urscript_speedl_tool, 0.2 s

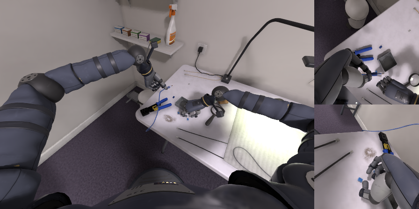R 193 551 339, 0 100 0, -100 0 7, 9, tips 18 30 106, 18 64 108, 7 43 74, -10 40 66, -21 39 59. L 42 384 419, 77 59 -25, 37 -73 -58, 0, tips 14 -41 124, 17 -53 126, 7 -45 62, -10 -43 56, -22 -42 51. Base. Head -6 52. Camera 1319, 0 78 62, 100 0 0

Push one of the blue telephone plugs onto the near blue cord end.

speedl(in_tool([0.003, 0.002, 0.074, 0.00, 0.00, 0.02]), a=5) # right
rq_move(229) # right
set_thumb([0.000, 0.000, 0.000]) # right
set_index([0.000, 0.000, 0.000]) # right
set_middle([0.000, 0.000, 0.000]) # right
set_ring([0.000, 0.000, 0.000]) # right
set_little([0.000, 0.000, 0.000]) # right
speedl(in_tool([0.000, 0.000, 0.000, 0.00, 0.00, 0.00]), a=5) # left
rq_move(255) # left
set_thumb([0.000, 0.000, 0.000]) # left
set_index([0.000, 0.000, 0.000]) # left
set_middle([0.000, 0.000, 0.000]) # left
set_ring([0.000, 0.000, 0.000]) # left
set_little([0.000, 0.000, 0.000]) # left
set_base([0.000, 0.000, 0.00])
set_head([0.00, 0.00])
